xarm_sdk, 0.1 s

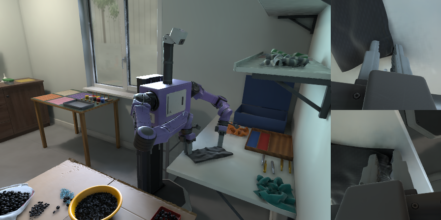R 293 -79 20, 11 4 -99, -99 11 -11, 22. L 395 130 21, 11 -33 -94, -43 84 -34, 22. Base. Camera 887 -968 651, -62 71 -33, 75 67 2
right.set_servo_cartesian([293.0, -79.2, 19.9, -173.8, 3.0, -96.2])
right.set_gripper_position(202)
left.set_servo_cartesian([395.3, 129.7, 21.3, -160.1, -2.9, -153.7])
left.set_gripper_position(198)
base.move(0.0, 0.0, 0.0)

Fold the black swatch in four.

right.set_servo_cartesian([281.9, -83.8, 19.9, -178.2, 1.3, -96.3])
left.set_servo_cartesian([391.7, 141.2, 21.5, -165.1, -1.9, -153.5])
